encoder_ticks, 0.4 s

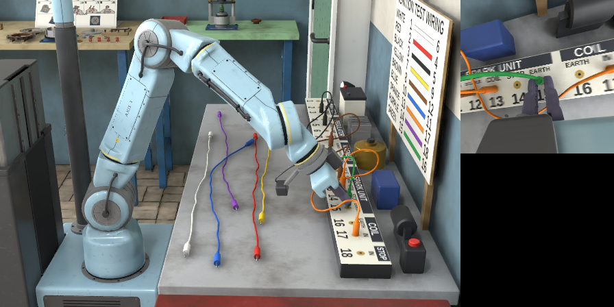R joints -5 17 -38 105 45 41 -79, 582 -193 55, 66 -1 -75, -1 -100 1, 10. Torso joints 276. Base. Camera 412 -1302 597, -5 92 -38, 100 4 -1
1994,2242,1613,3240,2562,2512,1152,10,276,0,0,2048

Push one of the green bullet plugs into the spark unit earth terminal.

2008,2253,1627,3253,2592,2500,1126,0,276,0,0,2048
